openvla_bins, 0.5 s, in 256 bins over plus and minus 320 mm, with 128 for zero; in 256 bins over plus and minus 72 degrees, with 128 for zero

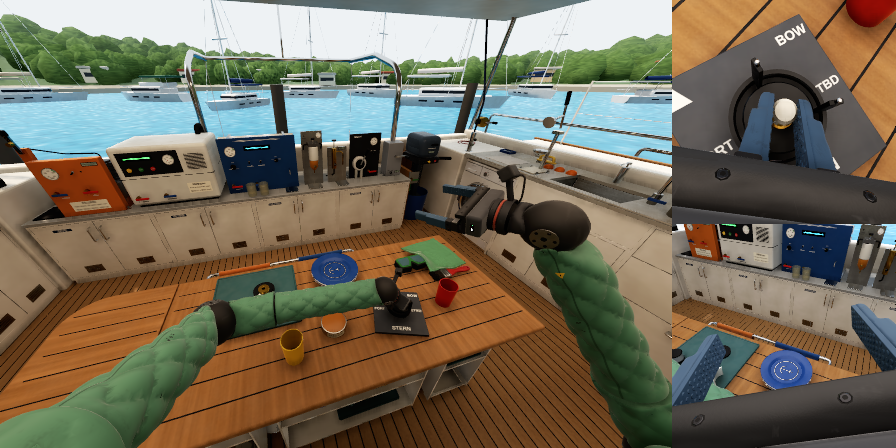R 236 -53 532, -63 -27 73, 72 -56 41, 110. L 254 299 884, 47 41 78, 68 40 -62, 18. Camera 810, 0 -84 -54

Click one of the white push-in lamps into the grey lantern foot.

128 128 128 128 128 128 255 128 129 128 128 128 128 73
